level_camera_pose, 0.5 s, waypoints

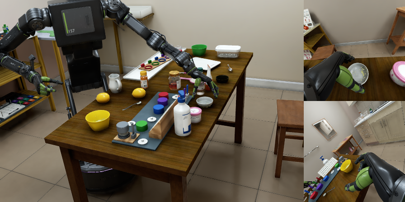R -530 602 1438, 95 30 -8, -8 1 -100, 52, tips 15 -1 125, 15 88 122, 6 44 74, -10 40 66, -21 39 60. L 208 713 1426, -4 91 -42, -100 0 7, 96, tips 15 10 124, 21 -103 125, 4 -104 125, -12 -104 122, -28 -101 104. Base. Camera 1514, -4 45 89, 100 9 0
R367651610595530492492501400052t500500500i500500500m500500500r500500500l500500500 L552678607496591458400500507096t500500500i500500500m500500500r500500500l500500500 B500500500

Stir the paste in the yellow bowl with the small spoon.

R399657620583556505506500400021t501522482i503476486r501500500 L551651610484578439403498523096m500499501l500498499
